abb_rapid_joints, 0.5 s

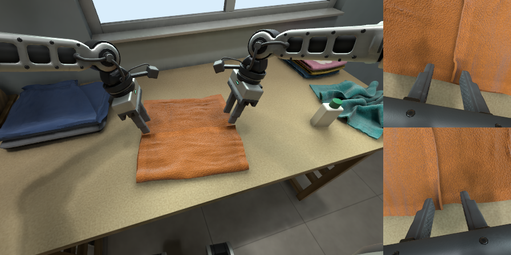R joints 94 43 -110 88 -70 68 -51, 472 -180 52, -10 26 -96, 99 0 -10, 40. L joints 100 26 -118 86 -63 59 -41, 471 76 52, -10 -26 -96, -99 0 10, 40. Torso joints 370. Base. Head -8 50. Camera 116 -11 439, 64 -9 -77, -14 -99 0
T_ROB_R: MoveAbsJ [94.3,43.0,-109.7,88.0,-69.9,67.7,-51.1], vmax, fine, tool0;
T_ROB_R: g_MoveTo 39.9;
T_ROB_L: MoveAbsJ [99.5,26.1,-117.9,85.6,-63.5,59.2,-41.1], vmax, fine, tool0;
T_ROB_L: g_MoveTo 40.0;
Set_torso [369.9];
Set_base [0.0,0.0,0.0];
Set_head [-8.0,50.0];

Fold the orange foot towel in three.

T_ROB_R: MoveAbsJ [94.8,34.6,-110.0,73.1,-68.5,68.9,-57.3], vmax, fine, tool0;
T_ROB_R: g_MoveTo 42.9;
T_ROB_L: MoveAbsJ [96.2,22.2,-114.0,70.0,-61.1,62.1,-51.7], vmax, fine, tool0;
T_ROB_L: g_MoveTo 43.0;
Set_torso [368.6];
